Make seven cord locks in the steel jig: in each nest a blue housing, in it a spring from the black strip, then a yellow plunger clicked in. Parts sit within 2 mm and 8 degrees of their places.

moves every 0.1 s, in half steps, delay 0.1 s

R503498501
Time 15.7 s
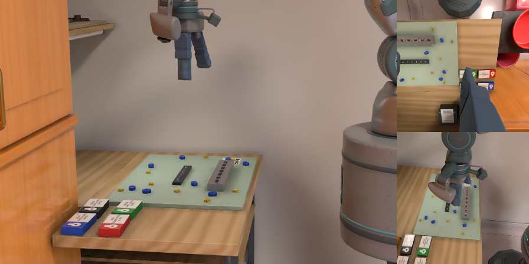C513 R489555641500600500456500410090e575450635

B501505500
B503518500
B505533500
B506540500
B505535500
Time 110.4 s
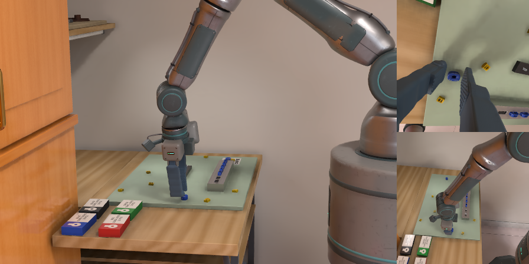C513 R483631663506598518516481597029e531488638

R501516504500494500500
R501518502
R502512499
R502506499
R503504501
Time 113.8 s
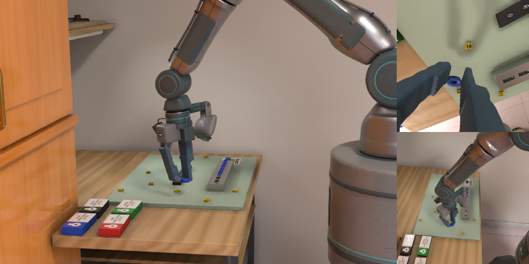C513 R488624666511599491588494546022e537486649

R513488508476582492500
R513488508473582491500
R513488506471582489500
R511490507467582486500
R512490509467580484500
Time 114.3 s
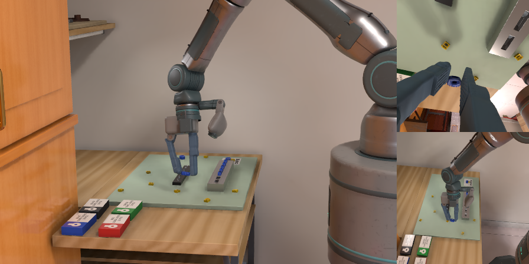C513 R491622668501593462596488473022e542489662

R510490509465578485500
R512490509462578484500
R512492509460576483500
R510492509457574481500
R508490510453572481500
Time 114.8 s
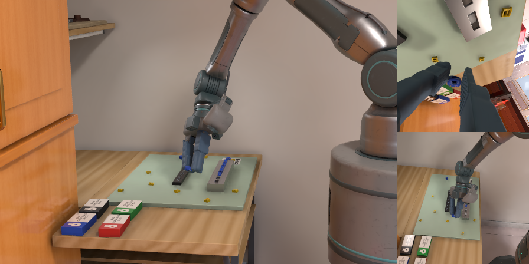C513 R493620671482578441558460429022e547492672

R508490510450570480500
R510492509450568480500
R510492509448568480500
R509492512446566481500
R509492514445564482500
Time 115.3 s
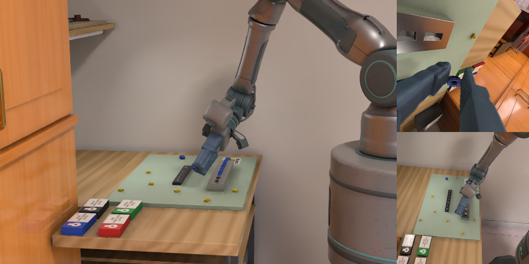C513 R495618674452555432499422438022e554498685

R509494514442564481500
R509496514440562481500
R509496514439560484500
R510496516437560484500
R511496517437558484500
